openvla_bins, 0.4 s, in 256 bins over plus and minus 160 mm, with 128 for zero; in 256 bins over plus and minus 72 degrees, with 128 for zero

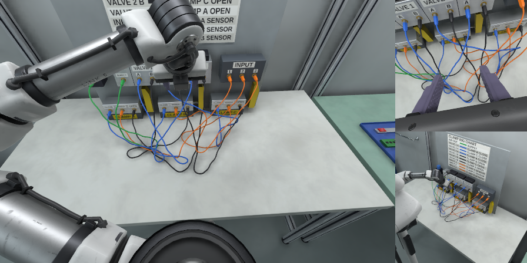R -46 -128 483, -6 13 99, 99 -9 8, 60. Base. Head -4 48. Camera 601, 0 -67 -74

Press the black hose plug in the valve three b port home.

done
